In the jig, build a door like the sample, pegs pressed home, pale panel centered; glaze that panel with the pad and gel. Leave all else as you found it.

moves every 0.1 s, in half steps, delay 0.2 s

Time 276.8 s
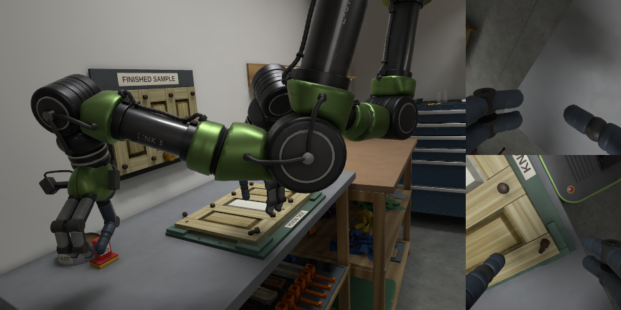C510 R510555410499600502554502416091t500445647i512553648m488554648e591521438 L441556362497593462508538592036t500527629i512474630m488474631e524520359

hold
hold
hold
R502500499t500504500i500496500m500496500
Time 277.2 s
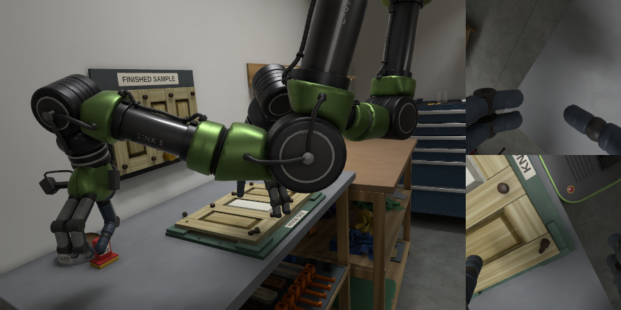C510 R510555410499600502554502416126t500425646i512574647m488574647e591521438 L441556362497593462508538592036t500527629i512474630m488474631e524520359

Rt500512500i500488500m500488500
R503502498m500488500
R504504499t500511499i500489499m500489499
R504508499t500511500i500489500m500489500
R503508501t500511500i500489500m500489500
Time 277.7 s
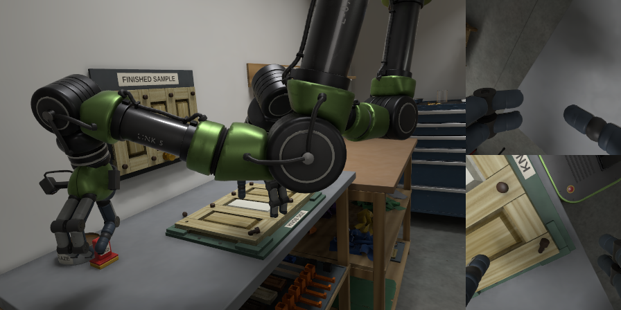C510 R510555409499600502554502416109t500436646i512562647m488562647e591521438 L441556362497593462508538592036t500527629i512474630m488474631e524520359

R504510499t500512500i500488500m500488500
R504510499500498500500t500511500i500488500m500489500
R504512499t500511500i500488500m500488500
R503512498t500512500i500488500m500488500
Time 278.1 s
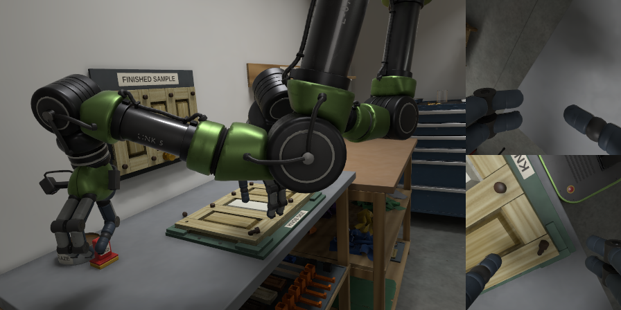C510 R510557409499600502554502416082t500450646i512549647m488549647e592521438 L441556362497593462508538592036t500527629i512474630m488474631e524520359

R503512498500500500500t500512500i500488500m500488500
R502510499t500512500i500488500m500488500
R503510501t500512500i500488500m500488500
R503510501t500512500i500488500m500488500
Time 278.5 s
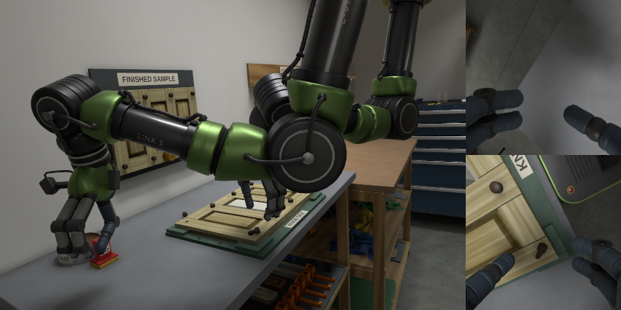C510 R510559409499600502555502417054t500464646i512535647m488535647e592521438 L441556362497593462508538592036t500527629i512474630m488474631e524520359

R504508499t500505499i500496499m500496499
R504506499t500517494i500487496m500487496
R504506499t500503499i500498499m500497499
R503506501t500514495i500489497m500489497
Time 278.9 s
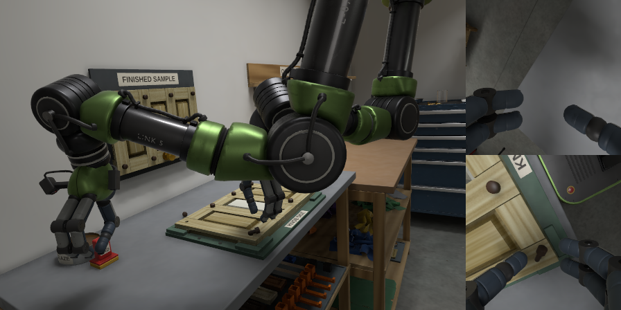C510 R510561409499600502555502417032t500475645i512524646m488524646e592521438 L441556362497593462508538592036t500527629i512474630m488474631e524520359

R503506501t500496503i500501502m500501502
Rt500505499i500496500m500496500
R503502501t500494503i500504502m500504502
Rt500496502
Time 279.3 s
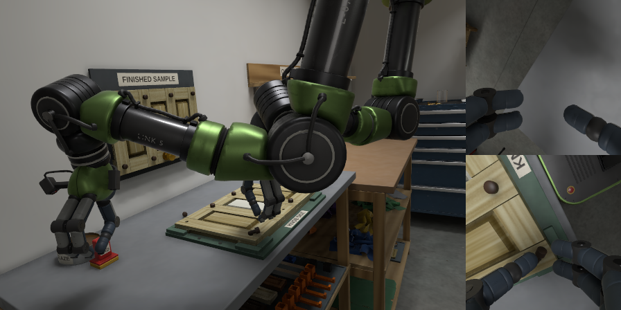C510 R510562409499600502555502417017t500483644i512517645m488517645e593521438 L441556362497593462508538592036t500527629i512474630m488474631e524520359

hold
Rt500497501
hold
hold
hold
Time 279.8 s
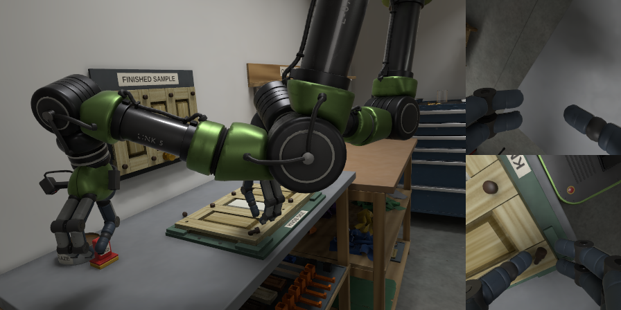C510 R510563409499600502555502417024t500479646i512520646m488520646e593521438 L441556362497593462508538592036t500527629i512474630m488474631e524520359

hold
R504498502
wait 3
R498514501500508500500
R494526502500516500500
R494534502500516500500
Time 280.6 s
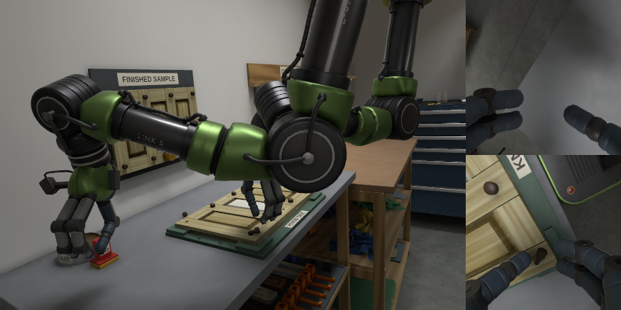C510 R510562409499600502555502416024t500479646i512520646m488520646e593521438 L441556362497593462508538592036t500527629i512474630m488474631e524520359

R496530501500512500500
R498526501
R501520502
R503512501
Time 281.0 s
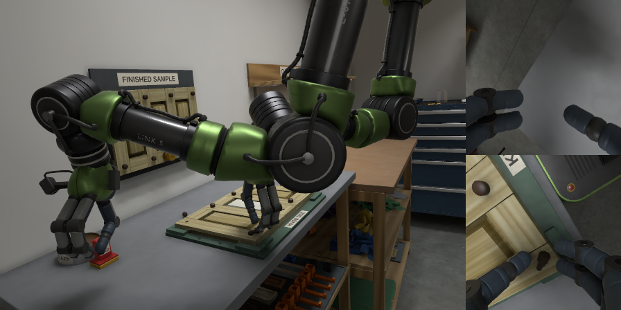C510 R509568409499600502548502412024t500479646i512520646m488520646e591521438 L441556362497593462508538592036t500527629i512474630m488474631e524520359

hold
hold
R503502501
Rt500503500i500498500m500499501
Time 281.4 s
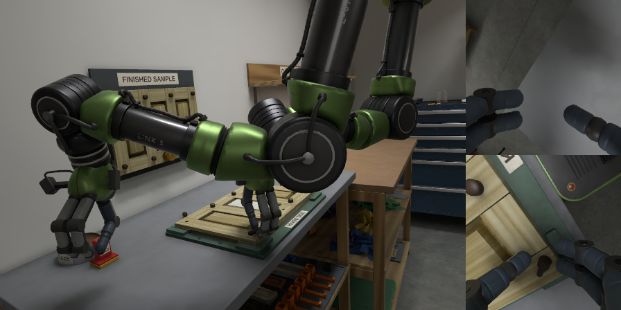C510 R509570409499600502547502412024t500479645i512520646m488520646e591521438 L441556362497593462508538592036t500527629i512474630m488474631e524520359

Rt500505500i500496500m500496500
hold
Rt500505500i500496500m500496500
Rt500505500i500496500m500501500
Rt500505500i500496500
